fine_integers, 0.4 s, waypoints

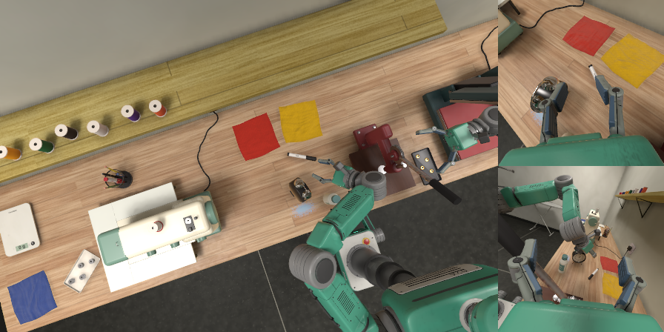R 533 -43 359, -16 98 -7, 98 17 5, 116. L 588 251 172, 50 54 -68, 77 -64 5, 48. Base. Camera 567 522 1241, 10 -2 -99, -29 -96 -1
53311,-4336,35937,-11085,-13732,-10887,11600,58816,25064,17191,-23766,-11448,-10683,4767,0,0,0

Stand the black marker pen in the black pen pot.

53304,-4434,35936,-11077,-13739,-10895,11600,63094,19203,7817,-23351,-14360,-7186,4765,-1,-2,0
